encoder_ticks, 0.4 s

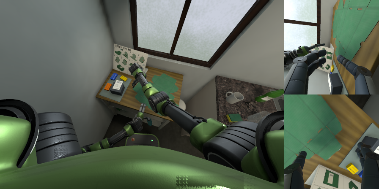R joints -30 41 46 -32 -93 -80, 628 47 152, -5 13 -99, -34 93 14, 126, tips 0 -75 146, 12 74 147, -12 74 147. L joints -53 -25 108 -27 -57 49, 403 3 141, 94 -23 -24, -24 6 -97, 26, tips 0 22 145, 12 -21 146, -12 -21 146. Torso joints 757. Base. Camera 98 4 944, 47 2 -88, 4 -100 0
1709,2510,2577,1686,994,1136,126,0,-75,146,12,74,147,-12,74,147,1439,1768,3273,1743,1398,2608,26,0,22,145,12,-21,146,-12,-21,146,757,0,0,2048

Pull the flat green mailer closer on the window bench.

1707,2506,2586,1685,989,1136,126,0,-75,146,12,74,147,-12,74,147,1436,1765,3276,1740,1398,2612,26,0,22,145,12,-21,146,-12,-21,146,757,-8,10,2026
